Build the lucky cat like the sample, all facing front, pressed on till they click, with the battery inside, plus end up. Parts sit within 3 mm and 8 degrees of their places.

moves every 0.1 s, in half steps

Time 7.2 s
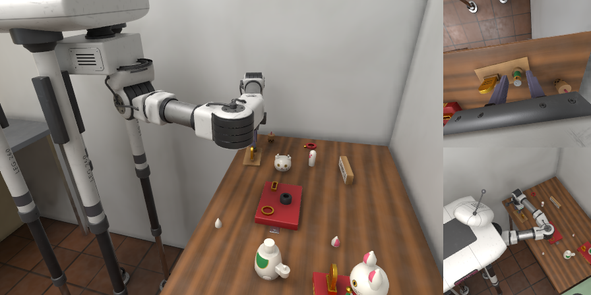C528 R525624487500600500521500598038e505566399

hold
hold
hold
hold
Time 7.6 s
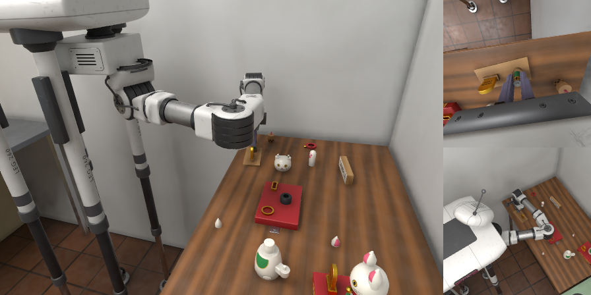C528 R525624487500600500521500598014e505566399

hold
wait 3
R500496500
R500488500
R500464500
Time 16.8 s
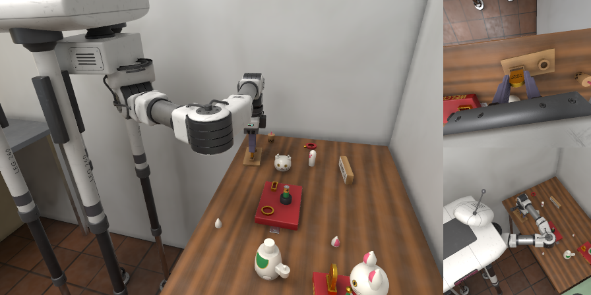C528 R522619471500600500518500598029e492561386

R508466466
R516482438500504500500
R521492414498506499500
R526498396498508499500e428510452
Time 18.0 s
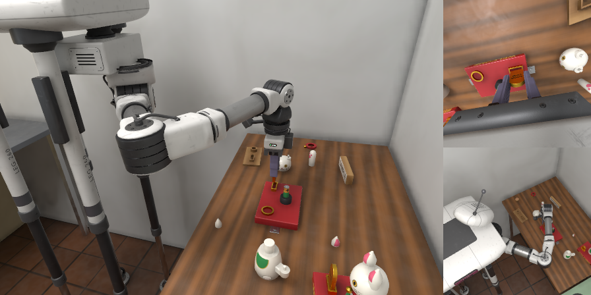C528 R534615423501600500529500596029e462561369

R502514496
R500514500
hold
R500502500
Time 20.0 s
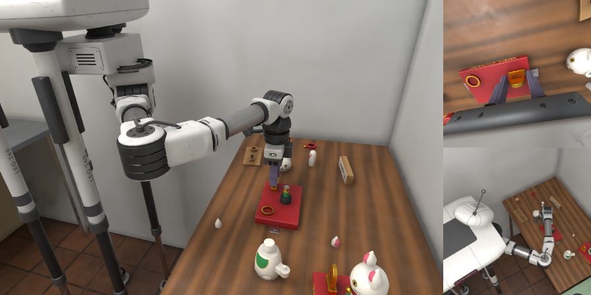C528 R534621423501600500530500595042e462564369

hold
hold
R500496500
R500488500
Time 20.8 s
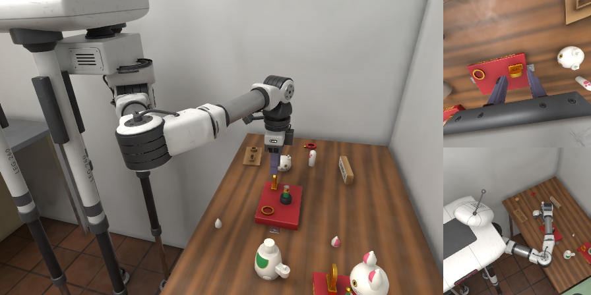C528 R534611424501600500530500595042e462559369

R507470548
R508488576501500503510e556496522
R513498603
R514500622
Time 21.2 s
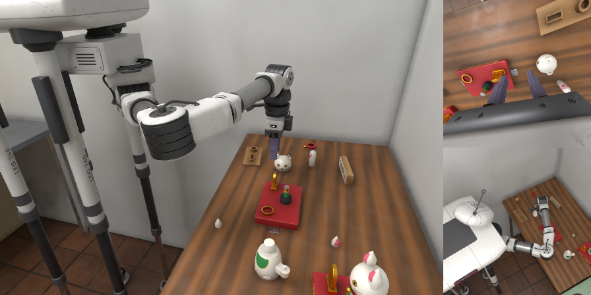C528 R536608441500600500530500595042e473557374

R514500631
R515500633
R516500632
R516502632
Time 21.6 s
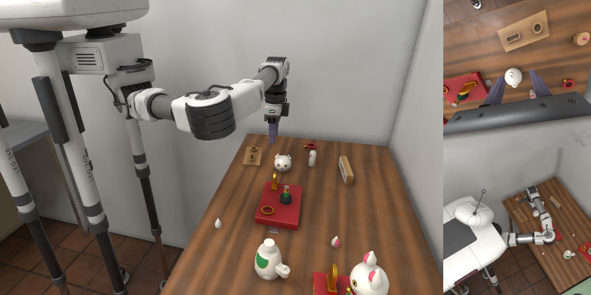C528 R539608468499600499530501595052e493554388

R515502633
R515504633
R515516629
R515530620
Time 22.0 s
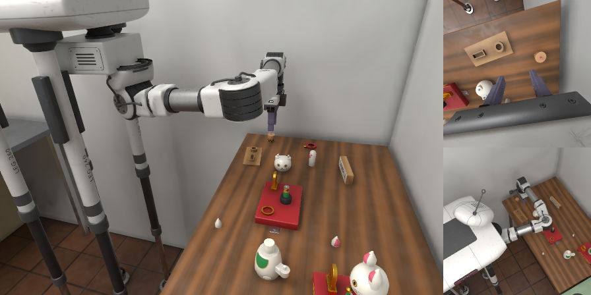C528 R542610494499600499530501595052e510553408

R513538598
R507538573
R505528543
R503514520
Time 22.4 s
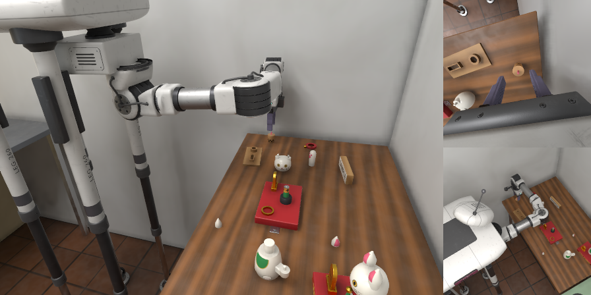C528 R544617508499600499530501595052e517556422

R502504505
hold
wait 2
R501502498
R502506496503498499500
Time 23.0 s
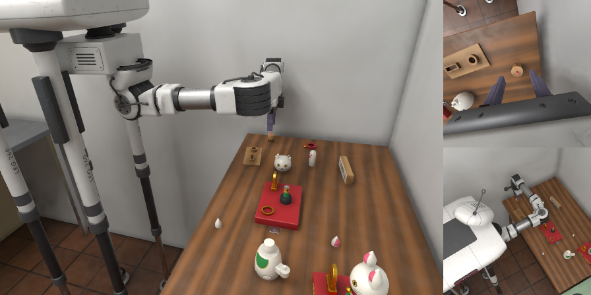C528 R544617508499600499530501595052e518557422

R503516495
R503526495
R502538496e501526498
R501546498
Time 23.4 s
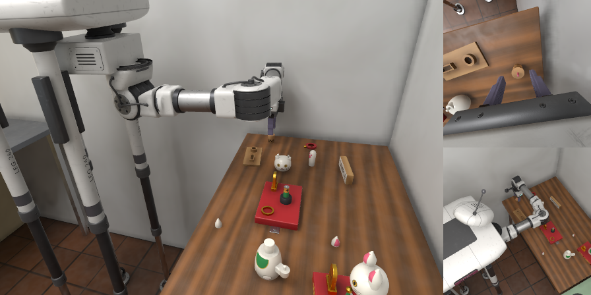C528 R544622507500600501529500596052e517560421

R502546501
R502536501
R500520500
R498508499500500500461
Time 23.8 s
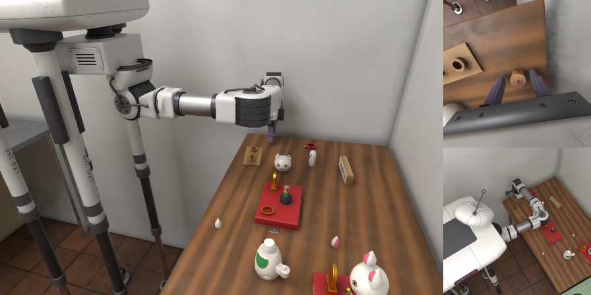C528 R545630507500600501529500596052e518564421

R500502500
hold
hold
hold
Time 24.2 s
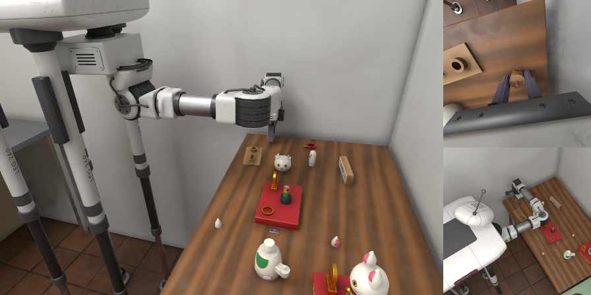C528 R545630507500600501529500596028e518564421

hold
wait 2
R500496500
R499488497
R497462487500502500500
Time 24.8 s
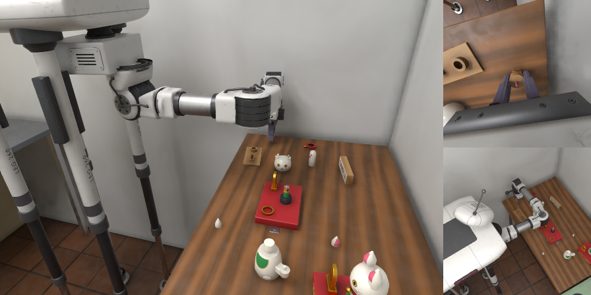C528 R545628507500600501529500596027e517564421

R495436475
R491414448500504500500
R485408420500506500500
R483424393500510500500
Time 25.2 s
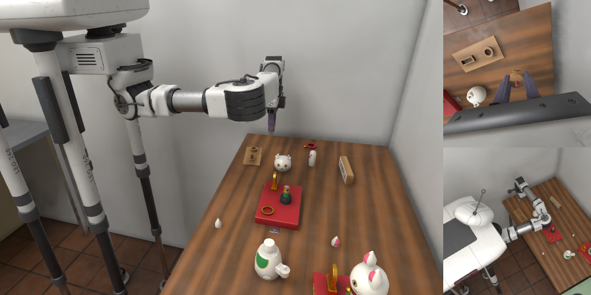C528 R543613497501600501532499595027e513555412

R479450377499510502500
R479476370499510502500
R477494369499510502500e417508404
R477500369497512501500
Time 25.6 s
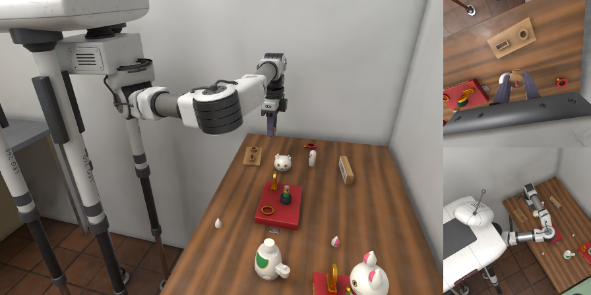C528 R539606472500600501539499592027e497553391

R477502369497512501500
R479500370500510500500
R479500370500510500500
R480500368499510502500
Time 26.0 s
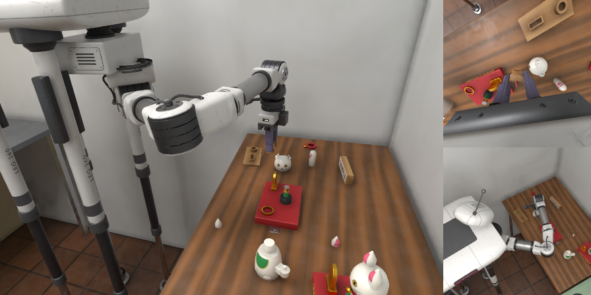C528 R534606445501600501546499589027e476555376

R477500369497510501500
R477500369498512499500
R479500370498512499500
R480500373499510502500
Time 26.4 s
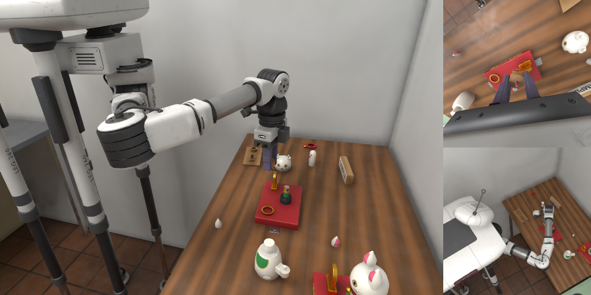C528 R529606415501600500553499585027e455557367

R481502383499508502500e423512483
R483508406500508500500e440514490
R488518431498506499500e462518494
R493536461
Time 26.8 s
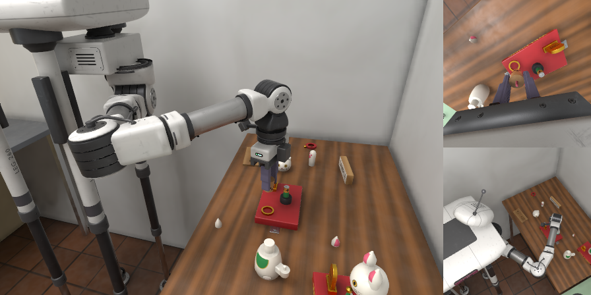C528 R526608399501600501557499582027e443560365

R497550483
R500554496
R501546498
R500530500
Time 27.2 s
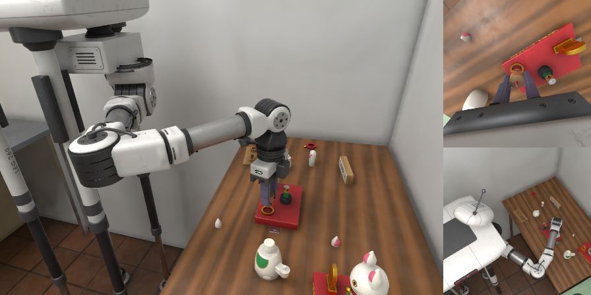C528 R526619396501600500557500582027e441565364

R500516500
hold
hold
hold
R499500502502502501500
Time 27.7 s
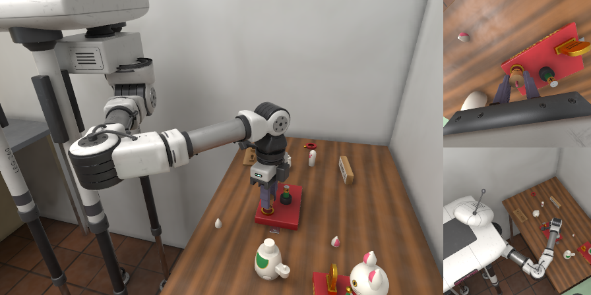C528 R526620396501600500557500582027e441566364

R499504502
R499512502502500501500
R500518500
R500520500
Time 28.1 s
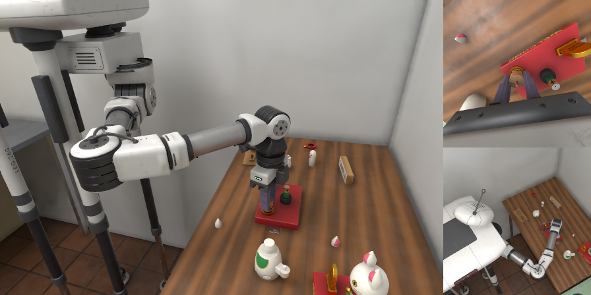C528 R526623397500600501558499582027e441567364

R500518500
R500512500
R500506500
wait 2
R500504500499500502510
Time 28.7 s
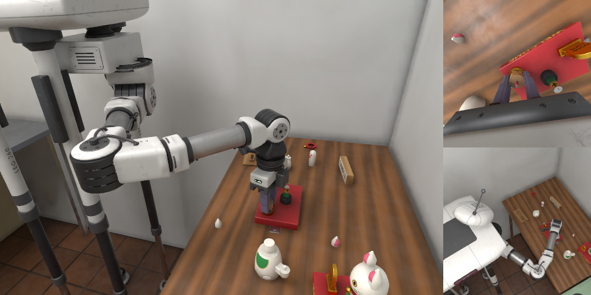C528 R526624397500600501558499582027e441568364

R500500500500500500514
hold
R500500500500500500500
hold
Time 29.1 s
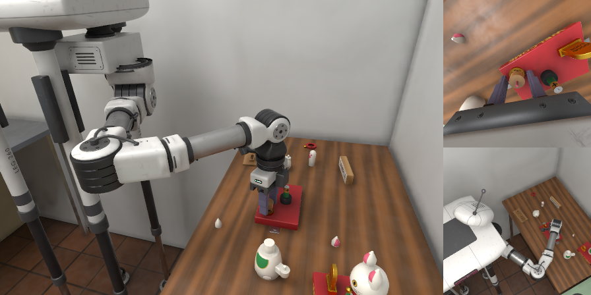C528 R526624397500600501558499582041e441568364

hold
R500496500
R500490500
R500470500
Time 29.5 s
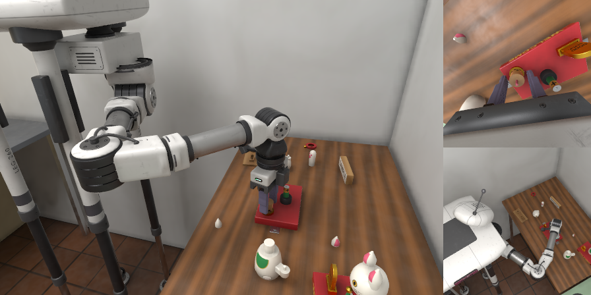C528 R526623397500600501558499582041e441567364

R499450497
R498434490
R497432476500500500505
R495448453
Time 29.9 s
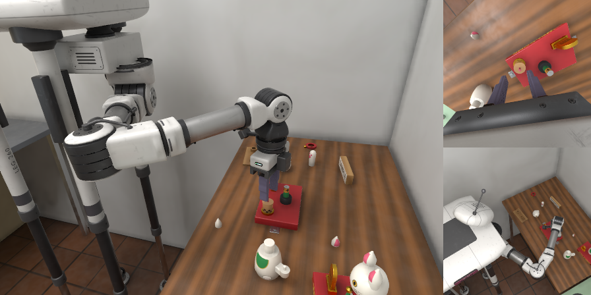C528 R525610393500600501557499582041e441561364

R492470428
R488488404
R486496387
R485500384497500501500e473504500
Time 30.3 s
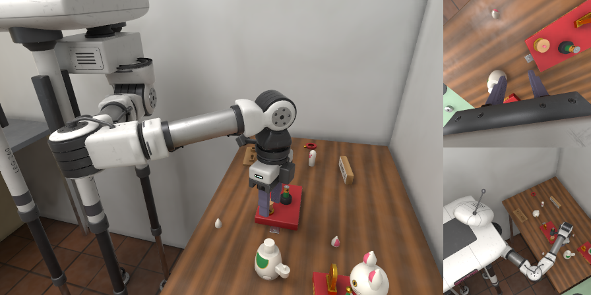C528 R523607376500600501557499582046e434559364

R486500392e482506500
R489500411
R491500435
R495502461
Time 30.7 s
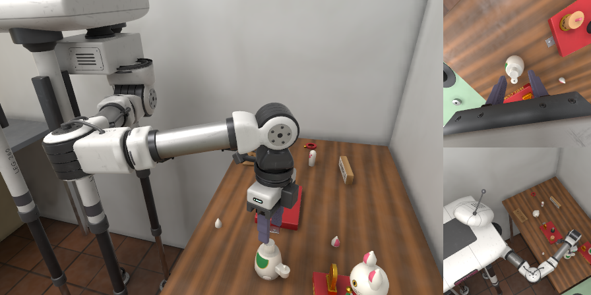C528 R521608358500600501557500582046e432560364

R500500482
hold
R500500500
hold
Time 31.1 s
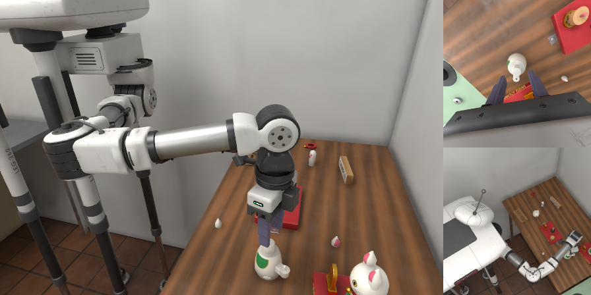C528 R520608356500600500557500582046e432560364

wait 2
R499502502
R498506504
R498520504
R499534502
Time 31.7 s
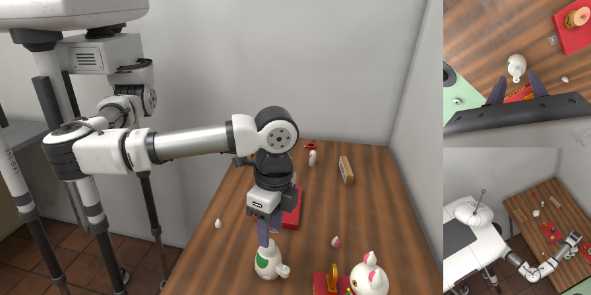C528 R520609356500600500558500582046e431561364

R499542502
R499540502
R500528500
R500514500500500500462
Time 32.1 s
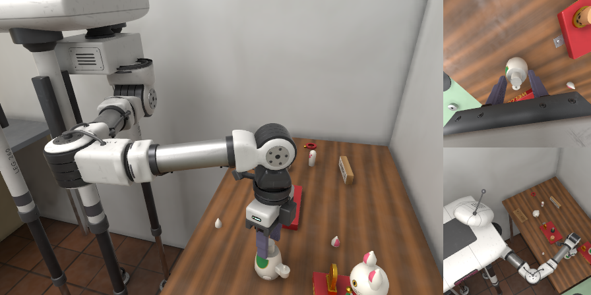C528 R520617356499600500557500582046e431564364

hold
R500500500
hold
hold
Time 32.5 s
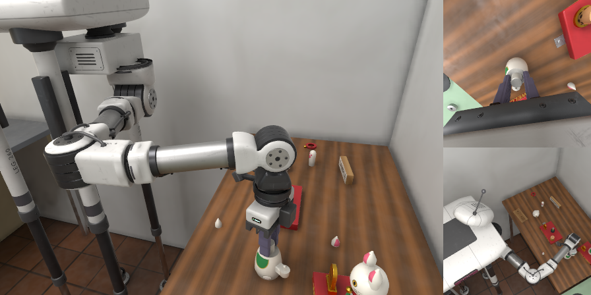C528 R520617356500600500557500582021e431565364

hold
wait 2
R500496500
R501488503500502500500
R506466514500508500500
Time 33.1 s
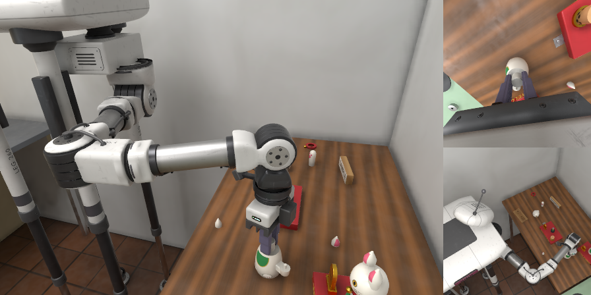C528 R520616356500600500558500582021e431564364

R511442531500516500500
R520420553500530500500
R528410577501542498500
R537424600501554498500
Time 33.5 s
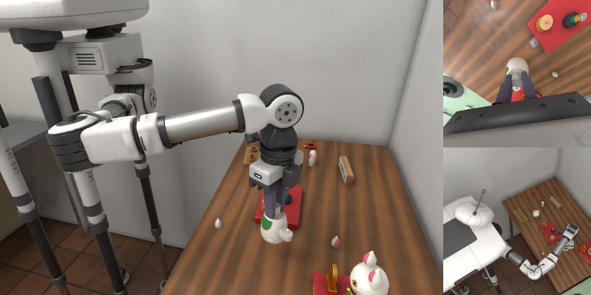C528 R525600369500600500576500565021e435556364

R542446611500560500500
R544472617500564500500
R544488617501566498500
R542498611501562498500
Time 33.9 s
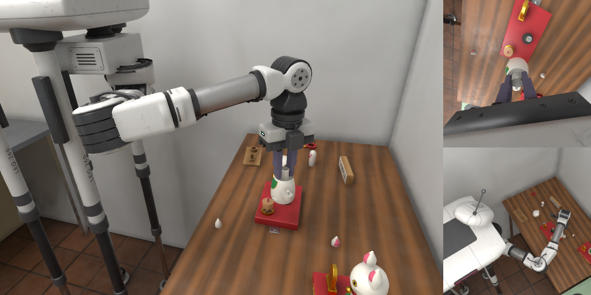C528 R534594392500600499597500526021e447549366

R539500600501556498500
R529500575501544498500
R520500553501532498500
R511500528502518501500
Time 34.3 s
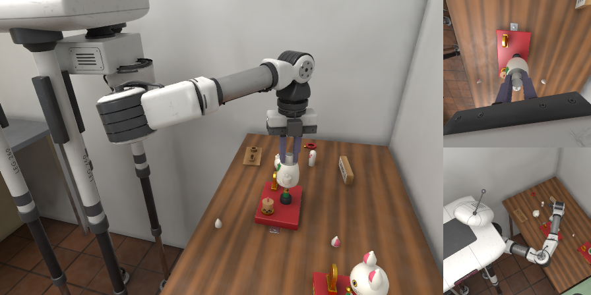C528 R539595406500600499600500500021e457546369

R504500513
R501506503500502500500
R500512500
R499512497
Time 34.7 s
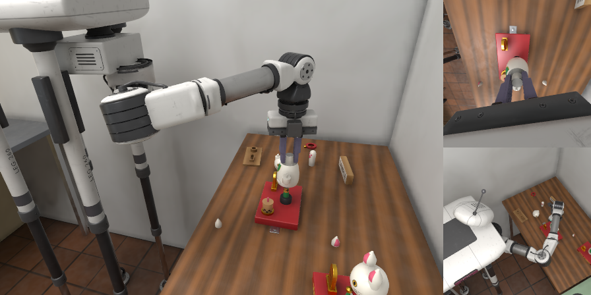C528 R539596408500600500600500496021e458546370

hold
R500502500
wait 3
R498502499
R498508499
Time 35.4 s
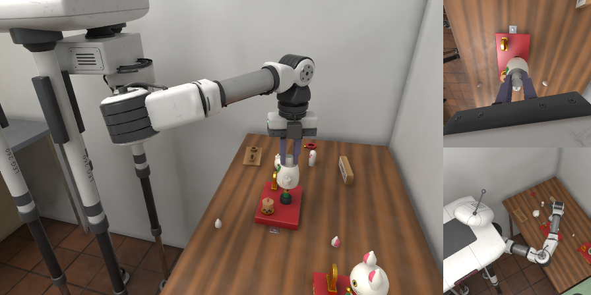C528 R539597407500600500600500496021e458546369

R499522497
R501534498
R500540500
R500540500
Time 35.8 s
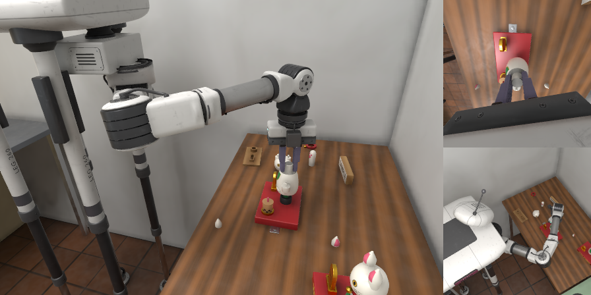C528 R539603407500600500600500496021e458549369

R500534500
R500528500
R500524500
R500522500
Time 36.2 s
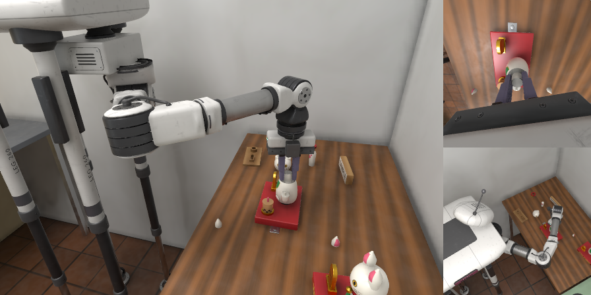C528 R539610407500600500600500496021e458552368

R500520500
R500520500
R500522500
R500530500
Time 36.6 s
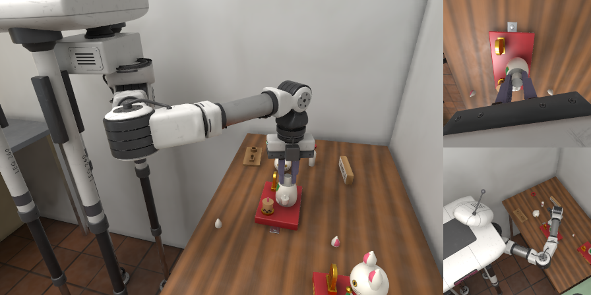C528 R539612407500600500600500496021e458554368

R500532500
R501532498
hold
R500532500
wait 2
R500518500500500500510
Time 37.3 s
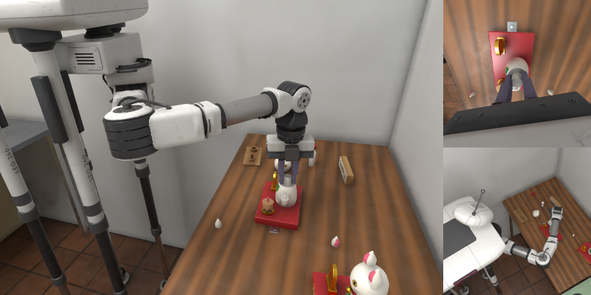C528 R539612407500600500600500496021e458554368

R500506500500500500513
R500504500
hold
hold
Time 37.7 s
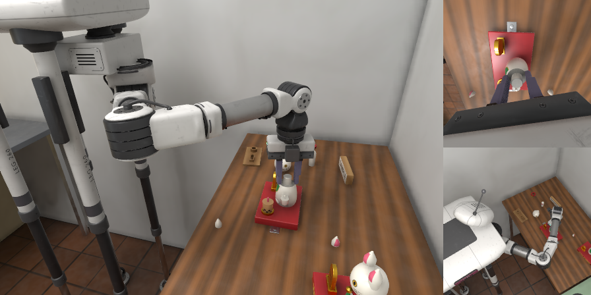C528 R539612407500600500600500496033e458554368

R500500500
R500496500
R500490500
R500470500
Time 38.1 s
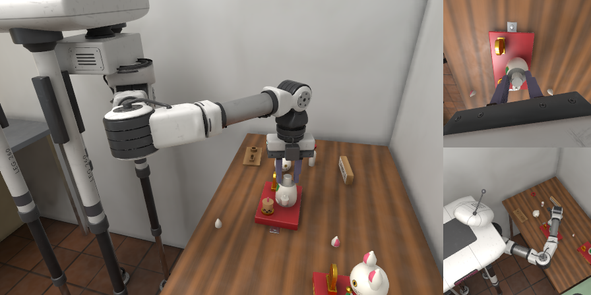C528 R539611407500600500600500496034e458553368

R501454503500498500500e501484503
R505454512500494500500
R511466526500488500500
R524482550500476500500
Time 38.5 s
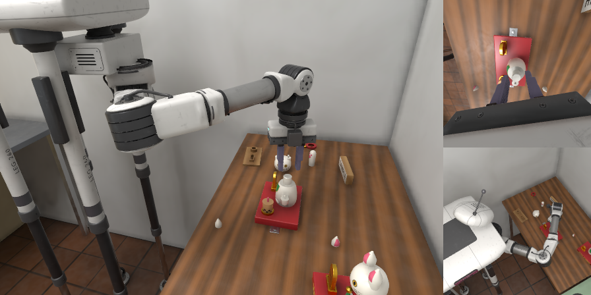C528 R541602411500600500600500502034e460550369

R535494572500464500532
R544500594500454500500
R550500609500446500500
R555500618500442500500
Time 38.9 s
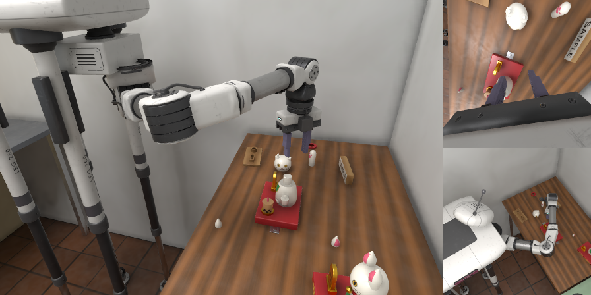C528 R549602427500600500595500530046e475549376

R556500619500442500500
R555502616500442500500
R555502616500442500500
R555508618500442500500
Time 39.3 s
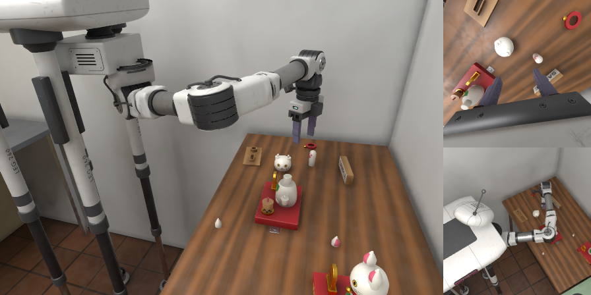C528 R562602454500600500571501570066e495550390

R555518618500442500500
R555538618500442500500
R555554616501444498500
R553568612501446498500
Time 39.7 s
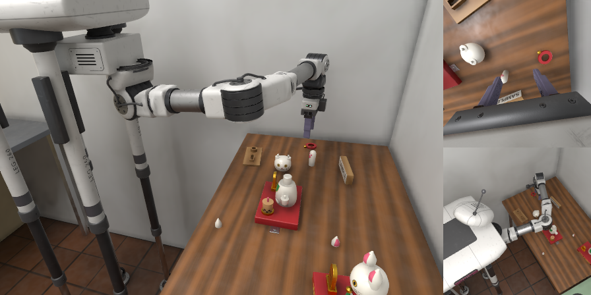C528 R571609475499600500542501591066e511554409

R550572604501448498500
R540564584500458500500
R532548561501470498500
R519528534501482498500
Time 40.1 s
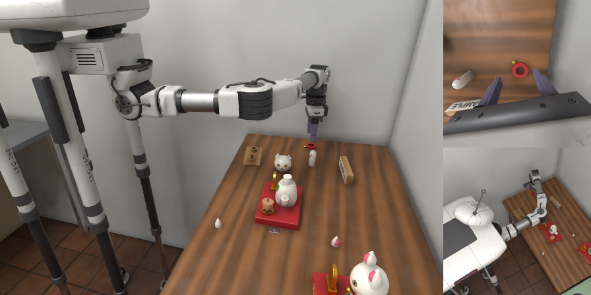C528 R580623494499600500511500599066e519561427

R508512515
R503504504
hold
R500500500500500500500
R500500500
hold
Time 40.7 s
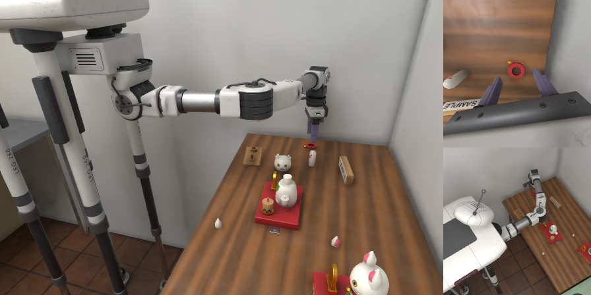C528 R581623495500600500509500600066e520562429

hold
R499502497
R500508496
R501520494
R501532494
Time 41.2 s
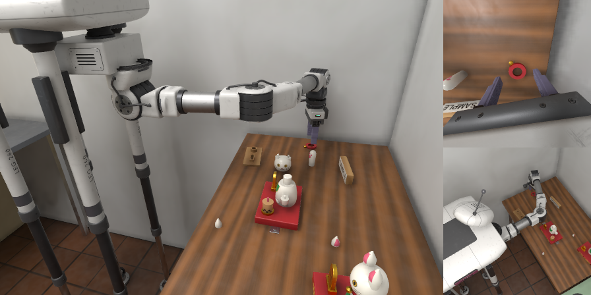C528 R581626494500600500509500600066e520563428

R500540496
R501538498501500498500
R502526501
R500514500500500500461
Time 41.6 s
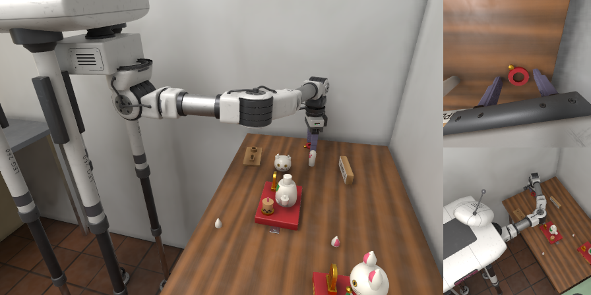C528 R581633494500600500509500600066e520566428

hold
hold
hold
hold
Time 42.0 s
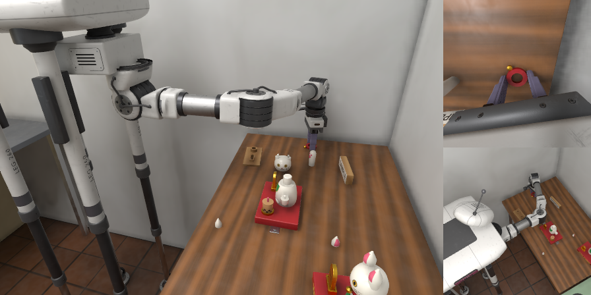C528 R581633494500600500509500600041e520567428

hold
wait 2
R500496500
R499488497
R496464491
